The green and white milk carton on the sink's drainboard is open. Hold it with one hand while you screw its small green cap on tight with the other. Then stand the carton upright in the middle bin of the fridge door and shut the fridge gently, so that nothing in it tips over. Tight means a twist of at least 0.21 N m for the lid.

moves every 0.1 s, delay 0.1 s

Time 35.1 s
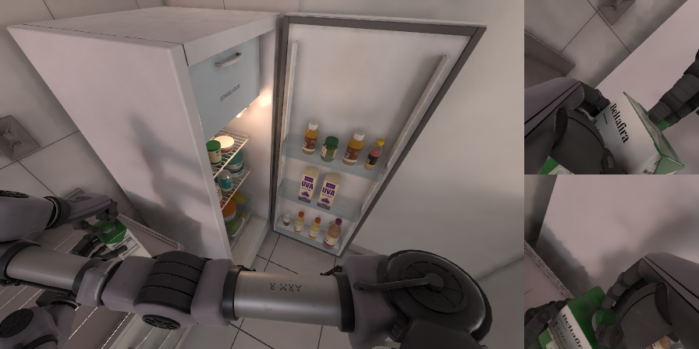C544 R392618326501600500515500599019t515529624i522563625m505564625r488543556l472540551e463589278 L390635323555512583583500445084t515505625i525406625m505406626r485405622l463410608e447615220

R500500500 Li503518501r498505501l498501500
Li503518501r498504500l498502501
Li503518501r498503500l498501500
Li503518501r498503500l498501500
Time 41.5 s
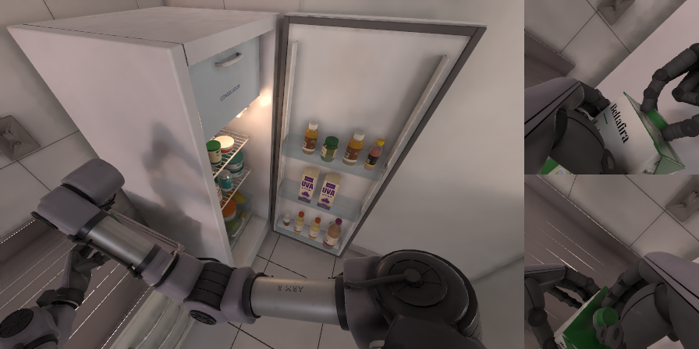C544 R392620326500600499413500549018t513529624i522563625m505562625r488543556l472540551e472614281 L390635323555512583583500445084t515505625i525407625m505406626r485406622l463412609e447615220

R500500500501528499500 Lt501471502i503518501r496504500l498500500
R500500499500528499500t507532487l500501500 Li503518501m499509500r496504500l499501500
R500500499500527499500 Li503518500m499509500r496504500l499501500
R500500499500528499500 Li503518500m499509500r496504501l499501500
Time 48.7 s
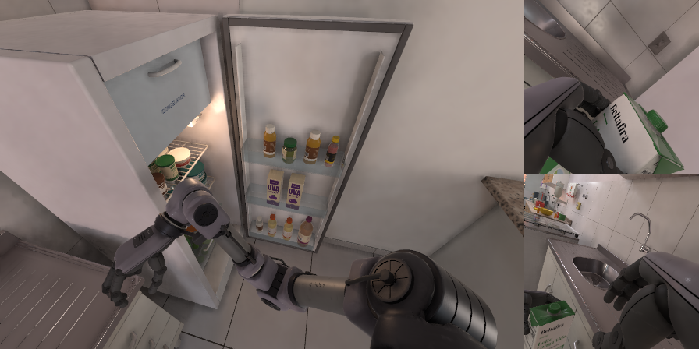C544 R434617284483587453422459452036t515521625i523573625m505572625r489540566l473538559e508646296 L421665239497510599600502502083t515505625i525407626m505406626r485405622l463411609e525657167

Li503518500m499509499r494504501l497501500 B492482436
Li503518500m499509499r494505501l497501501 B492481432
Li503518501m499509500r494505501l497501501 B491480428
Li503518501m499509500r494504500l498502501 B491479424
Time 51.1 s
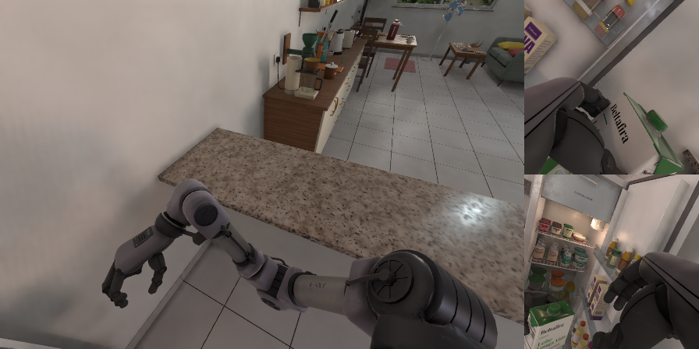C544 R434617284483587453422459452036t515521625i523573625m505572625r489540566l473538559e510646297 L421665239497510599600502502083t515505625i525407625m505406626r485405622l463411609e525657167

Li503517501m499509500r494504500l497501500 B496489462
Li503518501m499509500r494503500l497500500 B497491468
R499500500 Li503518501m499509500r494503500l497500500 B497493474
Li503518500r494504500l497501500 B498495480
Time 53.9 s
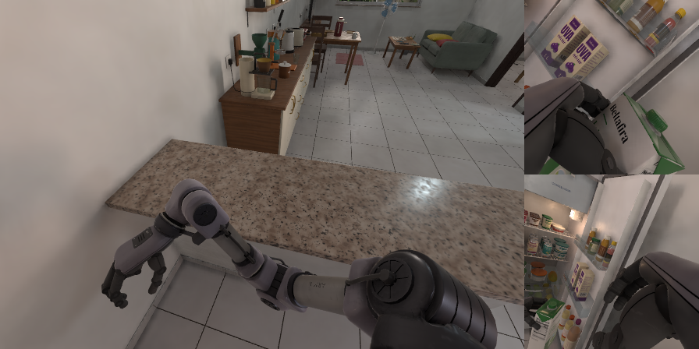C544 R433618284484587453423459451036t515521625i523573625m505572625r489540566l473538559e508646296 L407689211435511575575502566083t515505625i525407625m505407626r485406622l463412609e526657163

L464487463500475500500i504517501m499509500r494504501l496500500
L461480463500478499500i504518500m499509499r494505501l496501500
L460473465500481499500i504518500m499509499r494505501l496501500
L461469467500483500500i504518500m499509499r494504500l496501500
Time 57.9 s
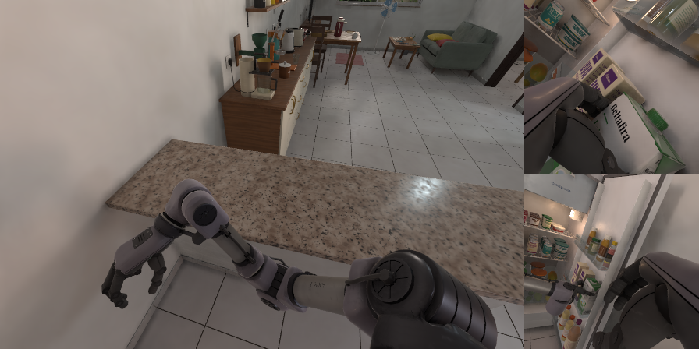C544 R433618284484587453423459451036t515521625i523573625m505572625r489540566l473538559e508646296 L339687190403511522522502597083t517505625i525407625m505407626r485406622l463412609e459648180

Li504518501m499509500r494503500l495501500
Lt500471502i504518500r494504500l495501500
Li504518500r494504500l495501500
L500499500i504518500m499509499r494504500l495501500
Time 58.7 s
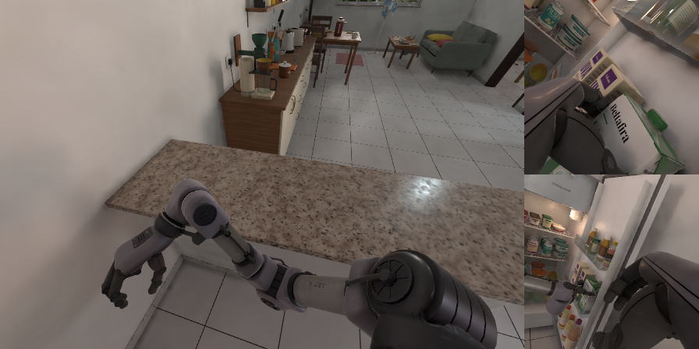C544 R433618284484587453423459451036t515521625i523573625m505572625r489540566l473538559e508646296 L339687190403511522522502597083t516505625i525407625m505407626r485406622l463412609e459649179

Lt500488502i501507501m500503500r498501500l498500500
L500500500t500501500i500500499m500499500r500499500
Li500499500
Lr500499500l500499500
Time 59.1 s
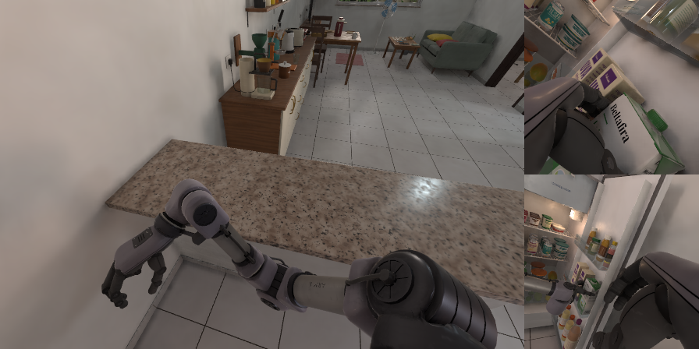C544 R433618284484587453423459451036t515521625i523573625m505572625r489540566l473538559e508646296 L339687190403511522522502597088t516508624i525406625m505405626r485405622l463411609e459648180

Lt500499500m500499500r500499500
Lt500499500i500499500m500498500r500498500l500498499
Lt500503499i500495500m500493500r499494500l499495498
Lt500505498i501491499m500492499r499493500l498491496
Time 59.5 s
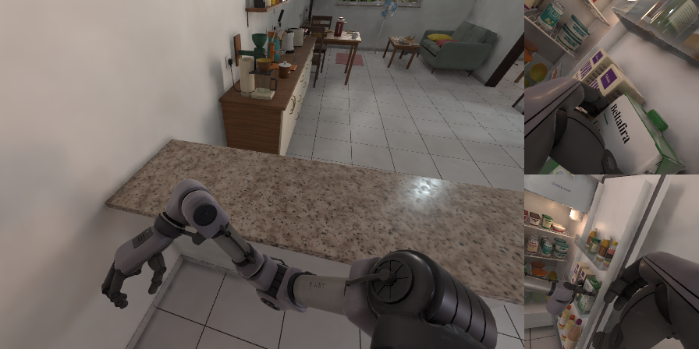C544 R433618284484587453423459451036t515521625i523573625m505572625r489540566l473538559e508646296 L339687190403511522522502597090t516509624i525404625m505404626r485403622l463411609e459648180

Ll497486494
Lt499502499i500498500l498490495
Lt499499501i500500501r500499500l499494497
hold
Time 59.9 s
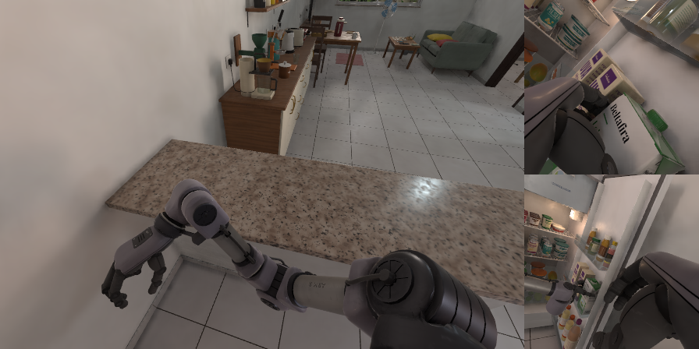C544 R433618284484587453423459451036t515521625i523573625m505572625r489540566l473538559e508646296 L339687190403511522522502597096t515513622i526396625m505396625r484397622l461401605e459648180

L506501498t500497501
L514503495
L525503492
L534500490
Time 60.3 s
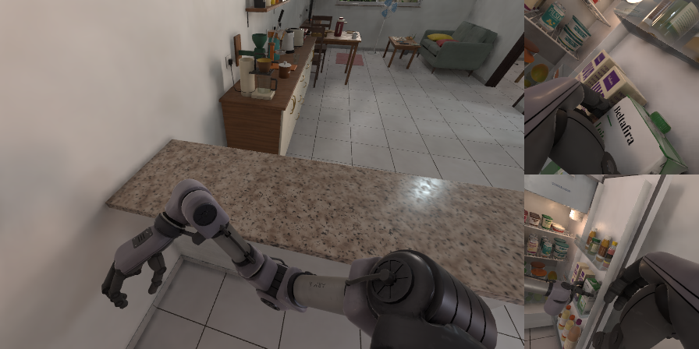C544 R433618284484587453423459451036t515521625i523573625m505572625r489540566l473538559e508646296 L342688189403511522522502597096t515510623i526398626m505396625r484396622l461401605e463651178

L540497489
L542496488
L536496489
L527496492
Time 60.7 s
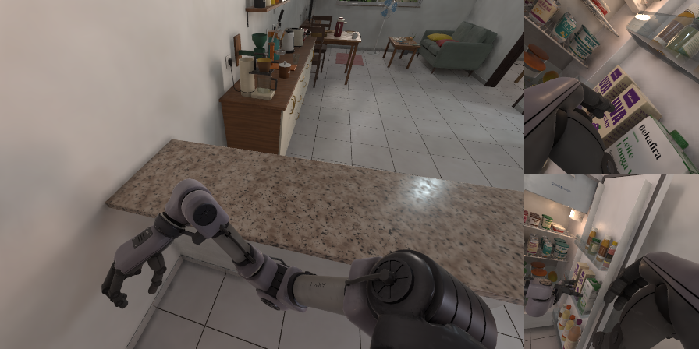C544 R433618284484587453423459451036t515521625i523573625m505572625r489540566l473538559e508646296 L361687184403512522522502598096t515510623i526398626m505396625r484396622l461401605e485659167

L518497495
L512498497
L506499498
L502500499
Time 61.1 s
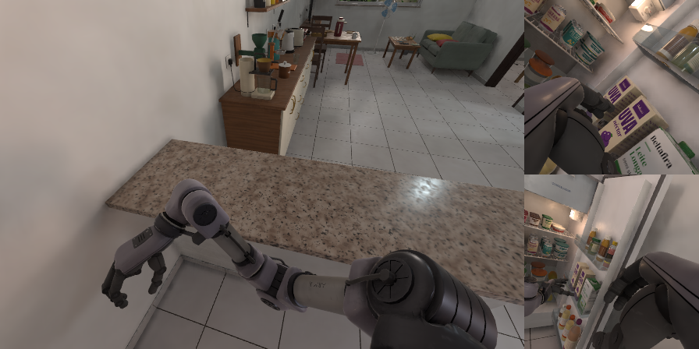C544 R433618284484587453423459451036t515521625i523573625m505572625r489540566l473538559e508646296 L368686182403511522522502597096t515510623i526398626m505396625r484396622l461401605e491660164

hold
hold
hold
B500500503
B500500509
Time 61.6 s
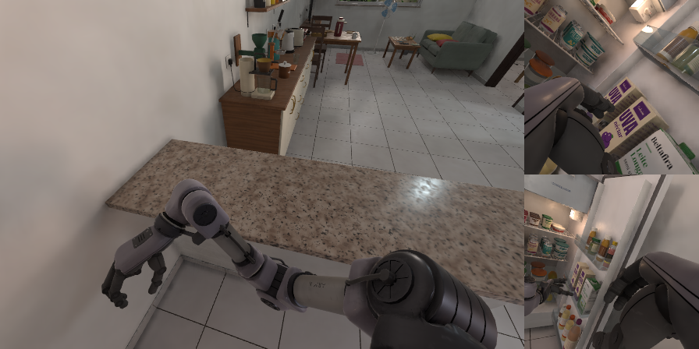C544 R433618284484587453423459451036t515521625i523573625m505572625r489540566l473538559e508646296 L368686181403511522522502597096t515510623i526398626m505396625r484396622l461400605e491660164

B500500517
B499500525
B499500533
B499500540
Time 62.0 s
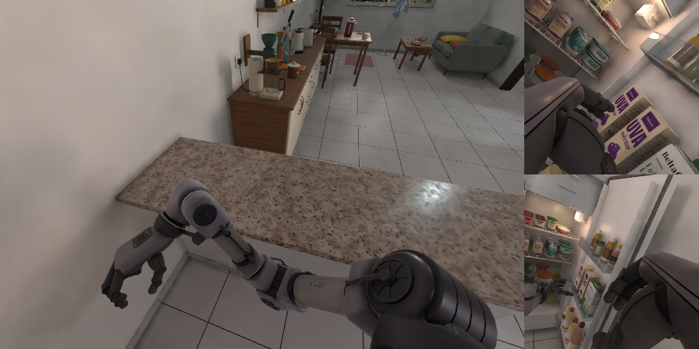C544 R433618284484587453423459451036t515521625i523573625m505572625r489540566l473538559e508646296 L368686182403511522522502597096t515510623i526398626m505396625r484396622l461400605e491660164

B499500547
B499501553
B499501561
B498500566
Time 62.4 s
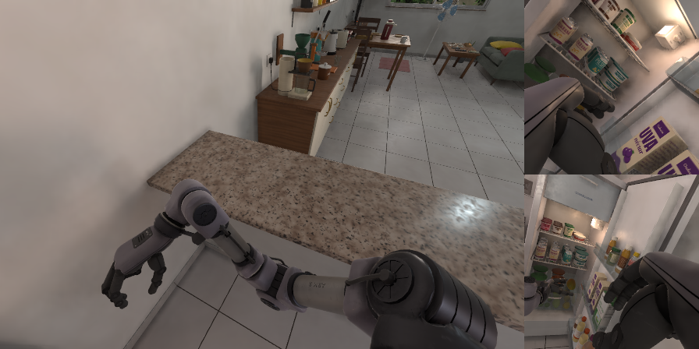C544 R433618284484587453423459451036t515521625i523573625m505572625r489540566l473538559e508646296 L368686182403511522522502597096t515510623i526398626m505396625r484396622l461400605e491660163

B498500569
B498500573
B498500577
B498500578
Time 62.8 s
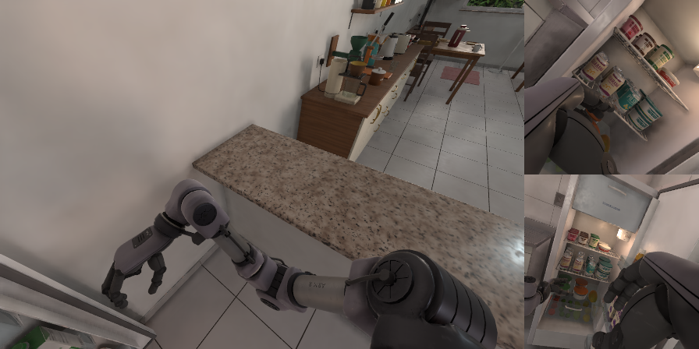C544 R433618284484587453423459451036t515521625i523573625m505572625r489540566l473538559e508646296 L368686182403511522523502597096t515510623i526398626m505396625r484396622l461400605e491660163

B499501581
B499501583
B498500581
B498500581
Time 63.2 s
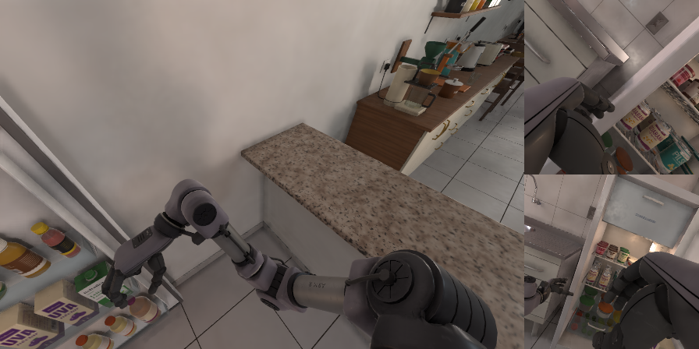C544 R433618284484587453423459451036t515521625i523573625m505572625r489540566l473538559e505646295 L368686181403511522523502597096t515510623i526398626m505396625r484396622l461400605e493660162

B498500577
B498500576
B498501573
B499501569
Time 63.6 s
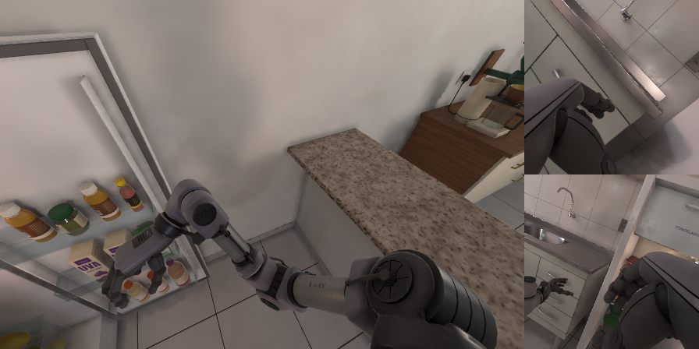C544 R433618284484587453423459451036t515521625i523573625m505572625r489540566l473538559e508646296 L368686181403511522523502597096t515510623i526398626m505396625r484396622l461400605e491660163

B499500564
B498500560
B498500552
B499500546
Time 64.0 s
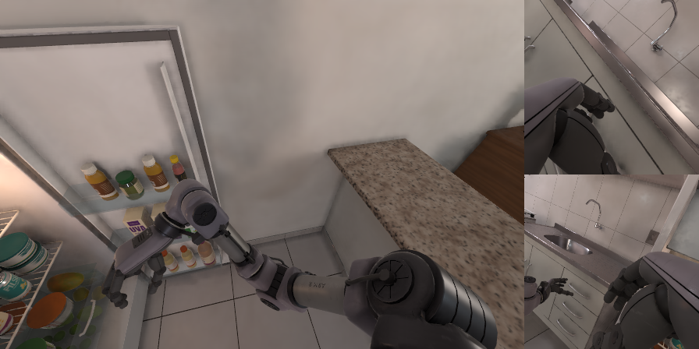C544 R433618284484587453423459451036t515521625i523573625m505572625r489540566l473538559e508646296 L368686181403511522523502597096t515510623i526398626m505396625r484396622l461400605e491660163

B500500540
B500500533
B499500525
B499500516
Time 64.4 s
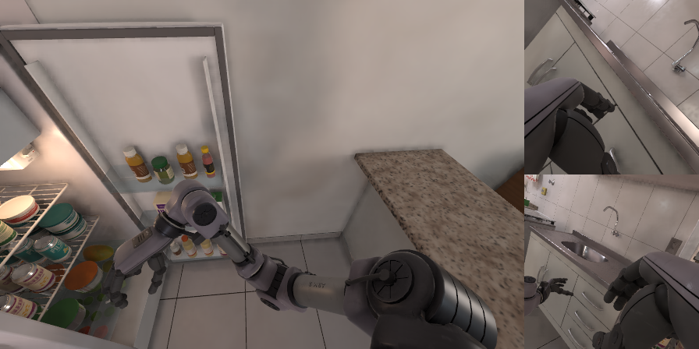C544 R433618284484587453423459451036t515521625i523573625m505572625r489540566l473538559e507646295 L368686181403511522522502597096t515510623i526398626m505396625r484396622l461400605e492660163

B500500507
hold
hold
hold
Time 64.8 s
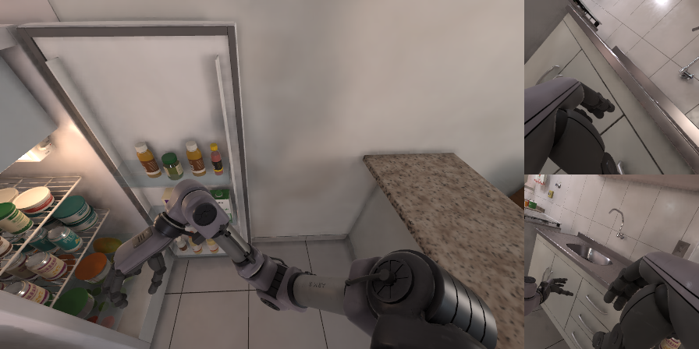C544 R433618284484587453423459451036t515521625i523573625m505572625r489540566l473538559e508646296 L368686181403511522522502597096t515510623i526398626m505396625r484396622l461400605e491660164

hold
hold
R500501502t500499500m500501500
R504504511500501497500t500496500i500504500m500504500
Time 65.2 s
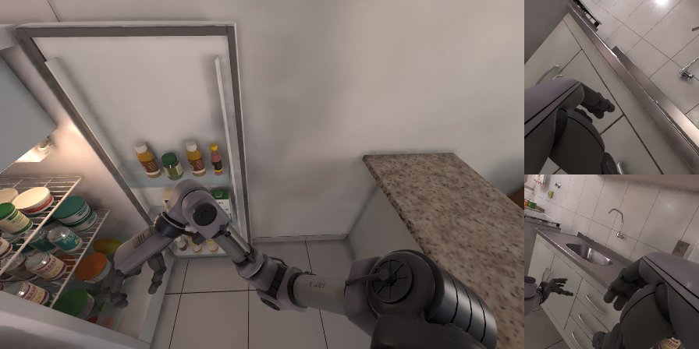C544 R433618284484587453423459451036t515521625i523573625m505572625r489540566l473538559e508646296 L368686181403511522522502597096t515510623i526398626m505396625r484396622l461400605e491660164

R509507523499503493500t500493500i501507500m500507500
R515509538498504489500t500490500i501510500m500510500
R521510549497506486500t500489500i501511500m500511500
R524507553497508486500t500488500i501511500m500511500
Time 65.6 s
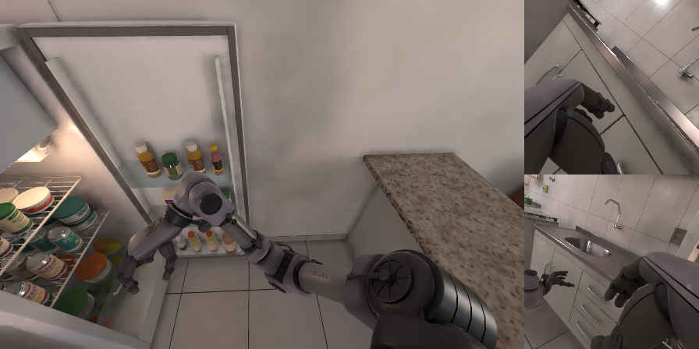C544 R439621297493587452416469456052t515513625i524581625m505581625r489540566l473538559e520641315 L368686181403511522522502597096t515510623i526398626m505396625r484396622l461400605e491660164

R527505553496508486500t500488500i501511500m500511500
R530503553495509486500t500488500i501511500m500511500
R531501551496509486500t500488500i501508501m500512500
R532502549496509486500t500489499i501508501m500512500
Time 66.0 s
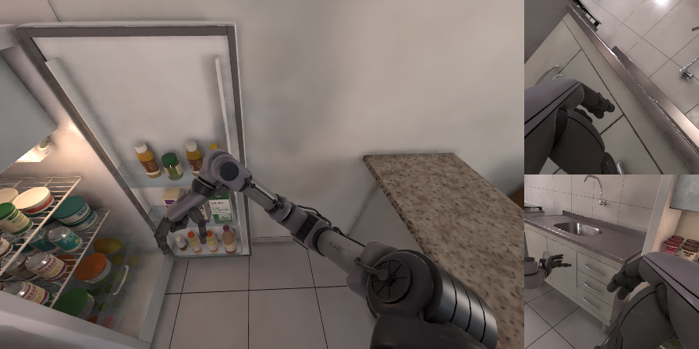C544 R452623320504584447406486469081t515499625i525595625m505595625r489540566l473538559e540628336 L368686181403511522522502597096t515510623i526398626m505396625r484396622l461400605e491660163

R533503549495510487500t500491498i501506500m500510500
R535504550495510487500i501507499
R535505548495510488500
R536506548495511489500
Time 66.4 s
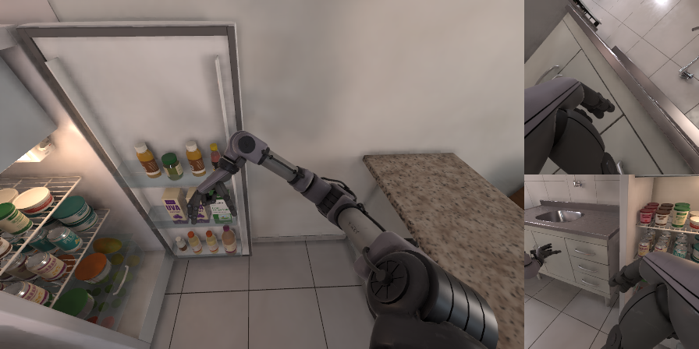C544 R465624338512579440402501482096t515489623i526603625m505606626r489540566l473538559e553616344 L368686181403511522522502597096t515510623i526398626m505396625r484396622l461400605e491660164

R536506548495512489500
R536505547495512491500
R537504549496514492500
R535502549497515493500
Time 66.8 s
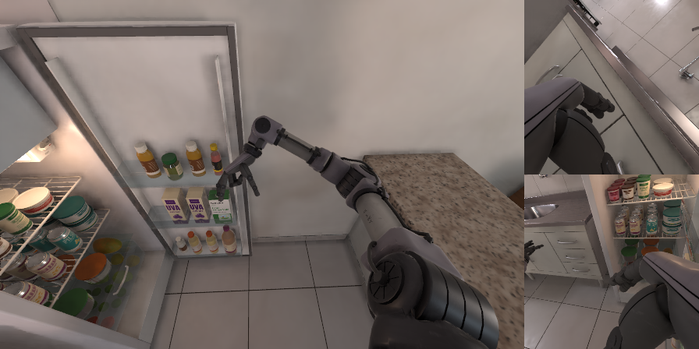C544 R481626359512572431401516499096t515488623i526604625m505606625r489540566l473538559e566602349 L368686181403511522522502597096t515510623i526398626m505396625r484396622l461400605e491660164

R534501550498516494500
R532500551499518496500
R531499552500520498500
R526500553501522500500
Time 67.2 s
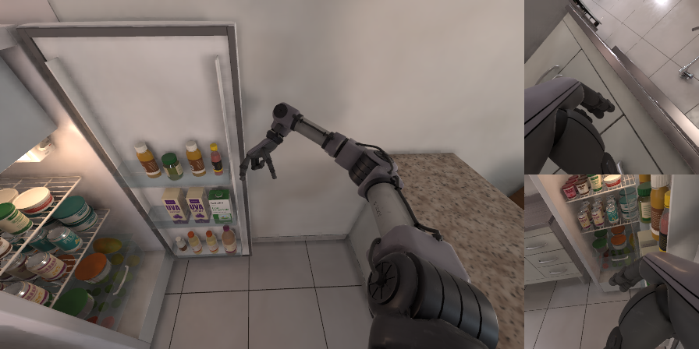C544 R496626381500568427406524523096t515487623i526604625m505606625r489540566l473538559e571592350 L368686181403511522522502597096t515510623i526398626m505396625r484396622l461400605e491660164

R520501556502524502500
R511502556502526505500
R501505554502527508500
R487507547502524509500
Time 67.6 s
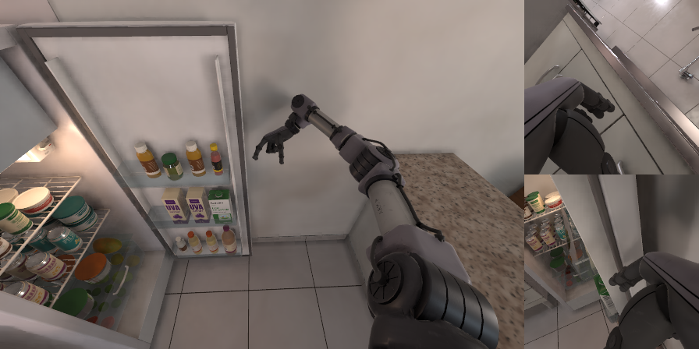C544 R504626409467568435422519560096t515487623i526604625m505606625r489540566l473538559e568592351 L368686181403511522522502597096t515510623i526398626m505396625r484396622l461400605e491660164

R475507536502519509500
R465505520501511508500
R462504505501503507500
R464503499501500506500
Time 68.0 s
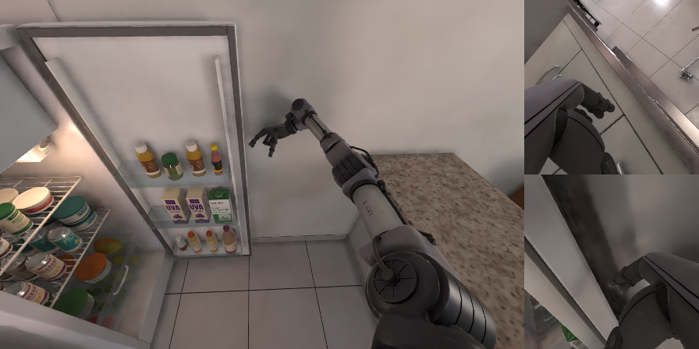C544 R495628422446564445436511576096t515487623i526604625m505606625r489540566l473538559e559597351 L368686181403511522522502598096t515510623i526398626m505396625r484396622l461400605e491660164

R472502497500499504500
R484500498500499502500
hold
hold
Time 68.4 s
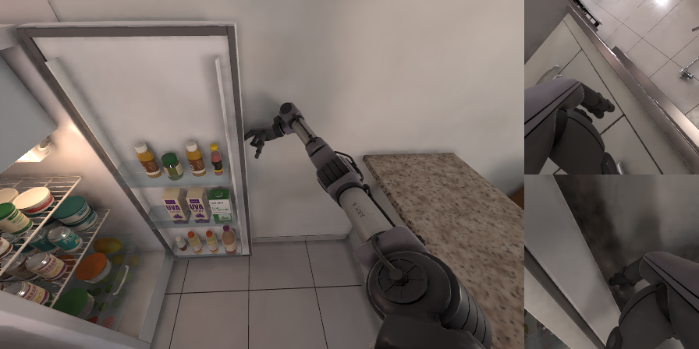C544 R483629421442560445435506575096t515487623i526604625m505606625r489540566l473538559e550599351 L368686181403511522522502598096t515510623i526398626m505396625r484396622l461400605e491660164

hold
hold
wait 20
R500500499
R501500495
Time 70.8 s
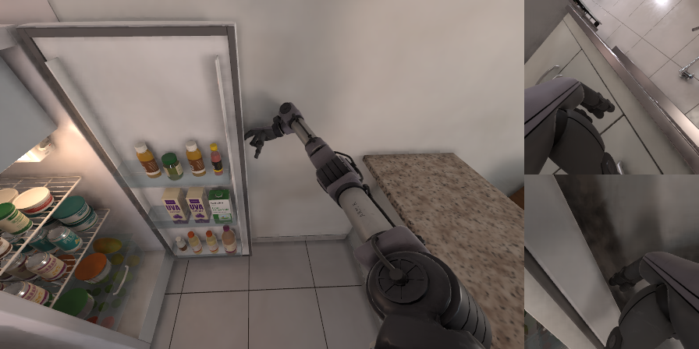C544 R483629421442560445435506575096t515487623i526604625m505606625r489540566l473538559e550600351 L368686181403511522522502597096t515510623i526398626m505396625r484396622l461400605e491660164

R501501489500499499500
R502500485498496498500
R503498482496494497500
R502497477495491495500
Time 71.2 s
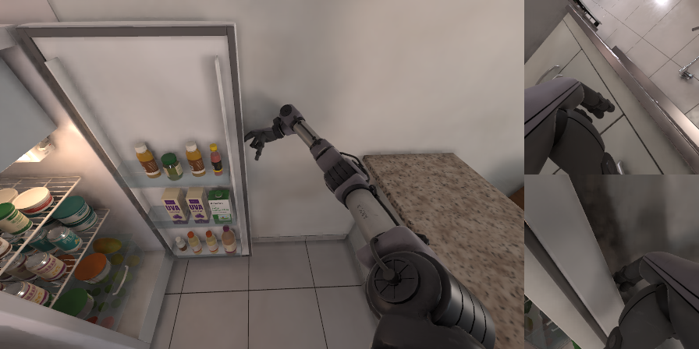C544 R483629417444561443433508574096t515487623i526607624m505606625r489540566l473538559e556601350 L368686181403511522522502597096t515510623i526398626m505396625r484396622l461400605e491660164

R502496471495489494500
R500495466493487493500
R499496461492486492500
R495496459491486493500
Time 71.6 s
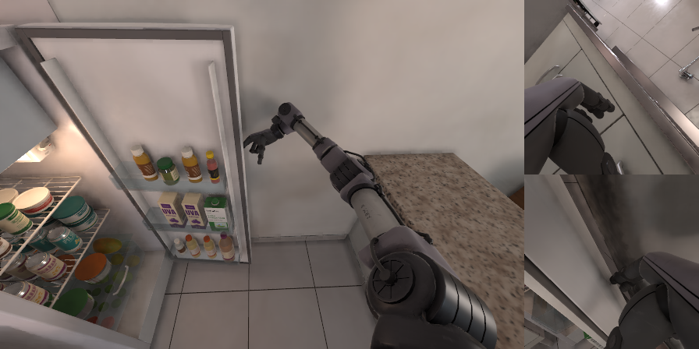C544 R485627405460560431424520562096t515487623i526606624m505606625r489540566l473538559e560600350 L368686181403511522522502597096t515510623i526398626m505396625r484396622l461400605e491660164

R493497457491486494500
R490498457491486495500
R488499458492487496500
R486499459492488497500
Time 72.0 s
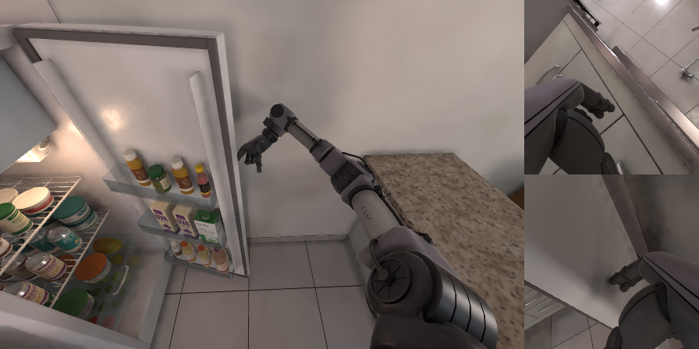C544 R482626383483552416415536539096t515487623i526604625m505606625r489540566l473538559e559603349 L368686181403511522522502598096t515510623i526398626m505396625r484396622l461400605e491660164

R484499460492489497500
R481500460492490498500
R479501460492491499500i500502499
R478501460492493500500
